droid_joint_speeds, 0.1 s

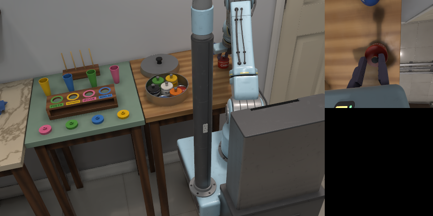R joints 14 41 -4 101 25 25 123, 631 -146 919, 36 4 -93, 11 -99 0, 28. Torso joints 535. Base. Camera -740 396 1798, 77 -12 -63, -21 -97 -8

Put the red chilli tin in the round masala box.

[0.00, 0.00, 0.00, 0.00, 0.00, 0.00, 0.00, 0.99, 0.000, 0.000, 0.000, 0.00]
